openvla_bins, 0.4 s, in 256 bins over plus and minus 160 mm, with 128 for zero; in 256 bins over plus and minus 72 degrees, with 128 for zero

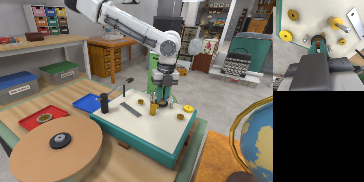R 105 31 598, -4 88 47, -99 2 -11, 15. Base. Camera 1208, 4 -88 -47

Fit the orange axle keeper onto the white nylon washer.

128 124 125 128 128 128 1 128 128 128
